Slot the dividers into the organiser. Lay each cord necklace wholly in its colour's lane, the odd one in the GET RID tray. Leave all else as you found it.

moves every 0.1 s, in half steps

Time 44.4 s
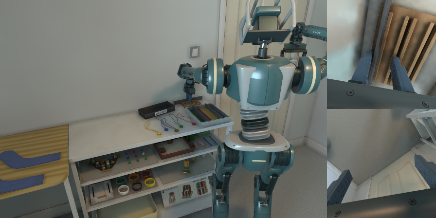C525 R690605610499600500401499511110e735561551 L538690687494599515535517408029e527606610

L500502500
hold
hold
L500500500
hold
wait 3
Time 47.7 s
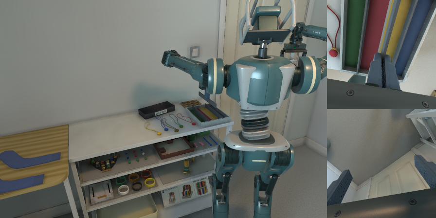C525 R690605610499600500401499511110e735561551 L566664630499600500595501533003e504583597

L500542500504500501500
L500562500508500503500
L500568500510500503500
L500558498e512520512
L500544498
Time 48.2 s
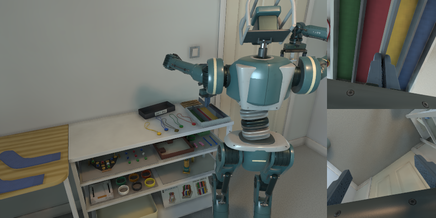C525 R690605610499600500401499511110e735561551 L566677630497600505595501533003e506588600

L500532500
L500526500
L500518498
L503516492
L501518496494500497500
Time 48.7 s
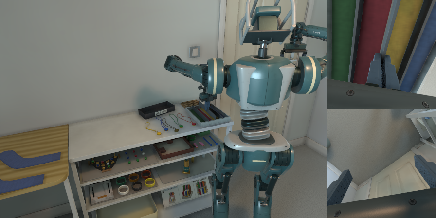C525 R690604610499600500401499511110e735561551 L566684629498600505594501533003e508591601

L498520502490500497500
L498516502492500497500
hold
hold
hold
L498516498
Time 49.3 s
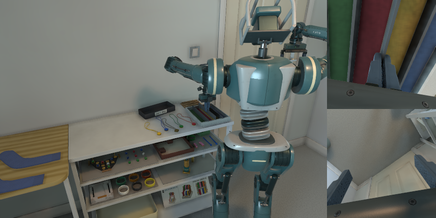C525 R690604610499600500401499511110e735561551 L566686630500600500594500533003e508593601

L498526498
L500534498
L500532498
L498522498
hold
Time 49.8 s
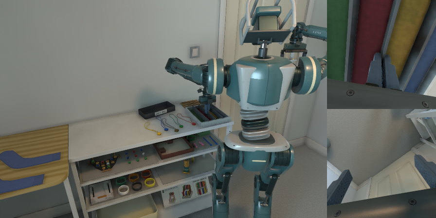C525 R690604609499600500401499511110e735561551 L566690630500600500594500533003e509595602

hold
L498510500498500500511
L498504500
hold
hold
